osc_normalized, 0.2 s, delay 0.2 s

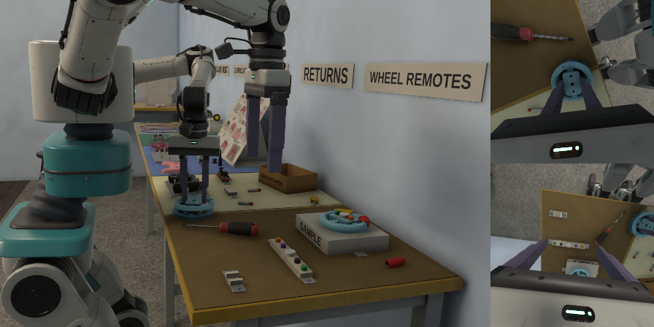R 375 -343 214, 0 0 -100, 0 100 0, 128. L 295 -33 43, 0 0 -100, -96 27 0, 40. Base. Camera 122 -1105 379, 27 94 -22, 96 -27 4

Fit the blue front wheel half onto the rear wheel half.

[0.000, 0.000, 0.000, 0.000, 0.000, 0.000, -1.00, -0.003, 0.001, -0.036, 0.000, 0.000, 0.000, 0.52, 0.000, 0.000, 0.000]
